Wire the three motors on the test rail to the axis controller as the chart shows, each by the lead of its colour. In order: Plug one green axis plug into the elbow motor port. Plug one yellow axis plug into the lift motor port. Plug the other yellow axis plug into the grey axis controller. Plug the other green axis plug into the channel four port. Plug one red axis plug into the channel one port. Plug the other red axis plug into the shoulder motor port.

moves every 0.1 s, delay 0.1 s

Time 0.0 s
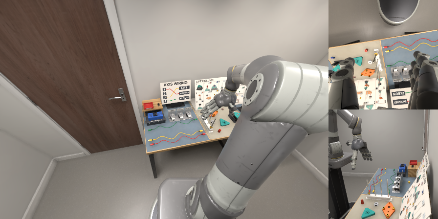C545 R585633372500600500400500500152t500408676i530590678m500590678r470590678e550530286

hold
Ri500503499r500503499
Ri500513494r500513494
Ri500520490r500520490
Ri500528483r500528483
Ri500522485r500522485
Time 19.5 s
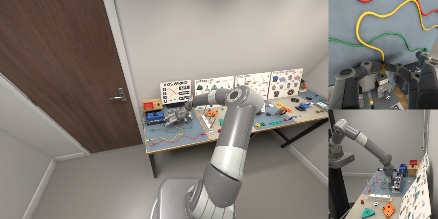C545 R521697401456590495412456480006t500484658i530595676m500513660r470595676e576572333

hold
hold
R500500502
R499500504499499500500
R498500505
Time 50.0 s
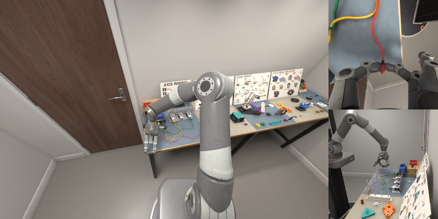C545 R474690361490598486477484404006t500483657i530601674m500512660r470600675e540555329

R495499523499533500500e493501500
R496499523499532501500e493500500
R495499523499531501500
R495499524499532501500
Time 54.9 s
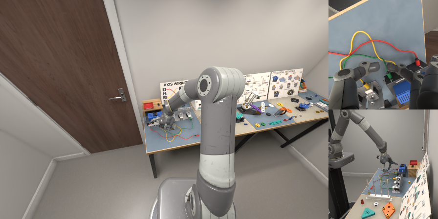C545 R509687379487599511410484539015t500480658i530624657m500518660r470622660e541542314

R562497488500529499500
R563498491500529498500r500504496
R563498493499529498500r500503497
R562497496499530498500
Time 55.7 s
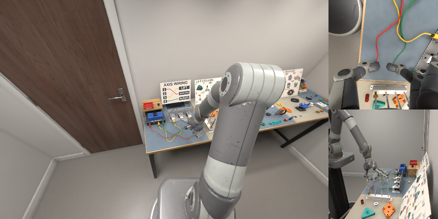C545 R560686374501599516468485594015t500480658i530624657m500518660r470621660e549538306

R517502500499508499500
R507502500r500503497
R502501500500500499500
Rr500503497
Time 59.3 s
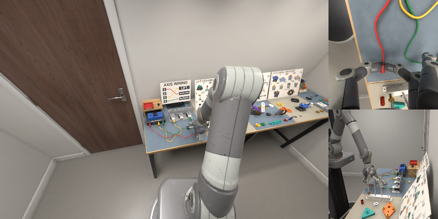C545 R564692376504599516478486597005t500484657i530607670m500513660r470604672e549541312

R489494514504474502500i500494503r500493503
R487498516504470502500
R486499517503469503500i500496502r500497501
R486499518503469504500i500495502r500498501
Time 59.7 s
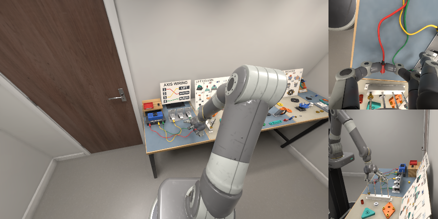C545 R558690382493598520440480577005t500484657i530601673m500513660r470596675e560543310

R486500518503468504500e531514505
R486500517502468504500
R485500517502468504500i500497501
R486500518501469505500
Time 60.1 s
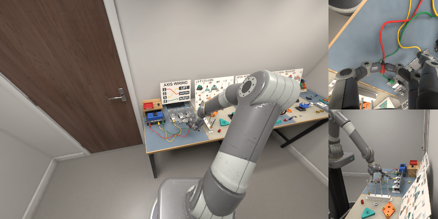C545 R552690389480597517414475544005t500484657i530597675m500513660r470595676e572549313

R487500517501469505500
R487500517501469504500
R487501517500471504500
R488504516499475503500
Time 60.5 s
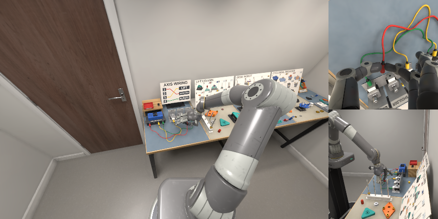C545 R545690396469595505405469498005t500484657i530595676m500513660r470595676e581561321

R491511514499483502500
R493515512500491502500
R496515510
R498511510
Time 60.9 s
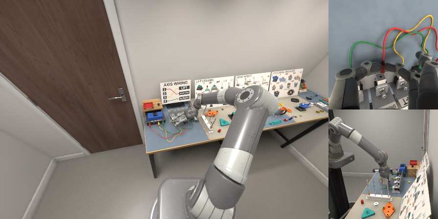C545 R541695402465594496409465477005t500484657i530595676m500513660r470595676e582570328

R498506508
R498502505
hold
hold
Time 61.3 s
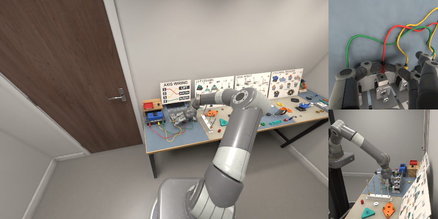C545 R540697405465594496409465477005t500484657i530595676m500513660r470595676e582573330

hold
R500499501
R500499503500499499500
R499500504499499499500
R498501505499499500500
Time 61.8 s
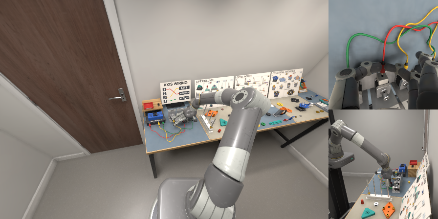C545 R540697406466594496409466477005t500484657i530595676m500513660r470595676e581573331

R499501506499499500500
R499500505
R499500505
R499499506
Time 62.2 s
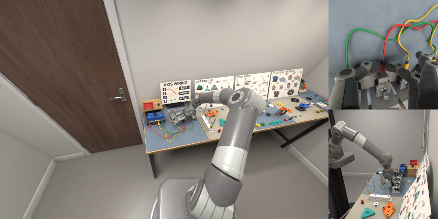C545 R540697408466594494409465476005t500484657i530595676m500513660r470595676e580575333

R499499507
R499499509
R499499510
R498499510
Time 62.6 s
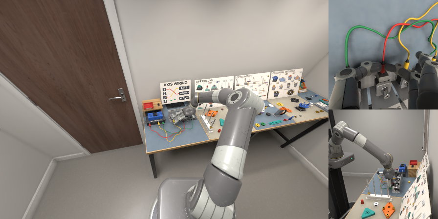C545 R540697410466594494409465476005t500485657i530595676m500513660r470595676e579576335

R498499509
R499498509
hold
hold
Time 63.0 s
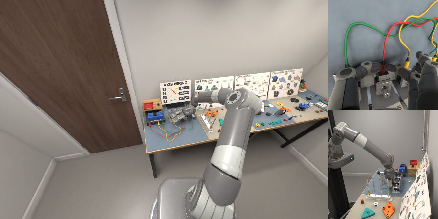C545 R539697411466594494409465477005t500485657i530595676m500513660r470595676e579577335

R500499504t500512493m500480488
R500500501500500500500t500505497m500491495
R500500500500500499500t500499500m500500501
R500500500500500497500t500498500m500502500
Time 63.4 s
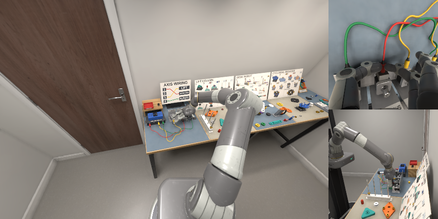C545 R539697410466594494409466476006t500484658i530595676m500513660r470595676e579576334

R499500501500500497500t500497500m500503500
R499500501501500497500t500496500m500503499
R500498500m500503500
R500494499m500502500
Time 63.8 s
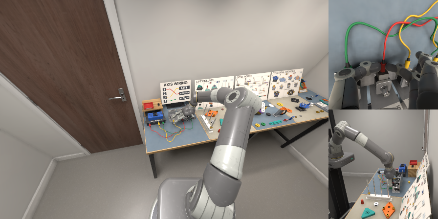C545 R539696410469595495408469476013t500481658i530595676m500517660r470596676e577574334

R500484497500501497500
R500473493501501495500t500497500i500505498m500504500r500505498
R497459489502501494500t500488502i500517491m500512500r500516491
R494450487503501494500t500482504i500520489m500520505r500522487
